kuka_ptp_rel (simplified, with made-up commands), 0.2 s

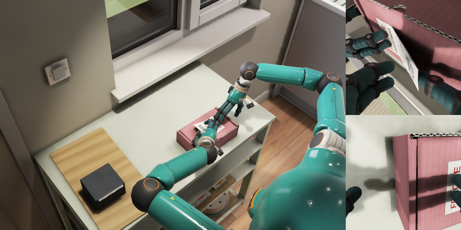R joints 49 86 -25 103 101 -78 -51, 475 -354 58, 7 31 -95, 20 93 31, 117, tips 0 -64 146, 12 70 145, -12 71 145. L joints 113 31 -94 106 21 -40 44, 498 -207 107, 48 -73 -49, 35 67 -66, 27, tips 0 24 145, 12 -19 147, -12 -19 146. Torso joints 410. Base. Camera 49 628 1242, 39 -54 -75, -79 -61 2

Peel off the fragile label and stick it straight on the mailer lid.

R: GRIP(101.7)
R: SET_index({index_x 0.0, index_y -3.1, index_z 0.3})
R: SET_middle({middle_x 0.0, middle_y -3.4, middle_z -0.1})
L: PTP_REL {A1 -0.06, A2 0.06, A3 0.01, A4 0.06, A5 -0.04, A6 -0.01, A7 -0.02}
L: GRIP(29.6)
